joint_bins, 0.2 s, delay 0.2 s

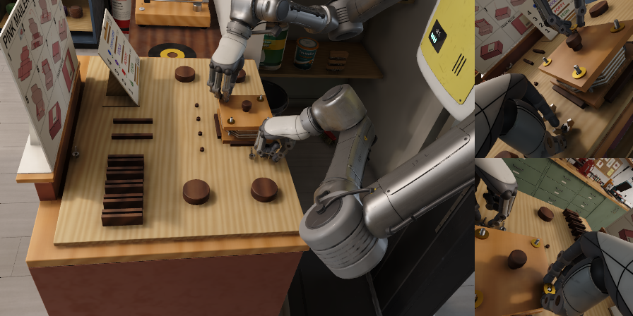R joints 11 41 -20 123 59 -74 -20, 516 -220 91, 2 4 -100, 47 88 4, 12, tips 16 34 134, 25 64 136, 6 61 136, -11 56 131. L joints 45 22 -99 120 -3 -93 99, 403 -56 33, 7 -2 -100, -97 24 -8, 6, tips 16 -35 134, 17 -67 135, 7 -47 80, -11 -44 71. Torso joints 821. Base. Camera 581 695 735, -10 -72 -69, -99 3 11

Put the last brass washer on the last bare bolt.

128 128 128 128 128 128 128 26 128 122 130 129 133 129 128 132 129 128 128 128 128 128 128 128 128 128 128 3 129 125 128 129 132 128 128 128 128 128 128 128 128 128 128 128
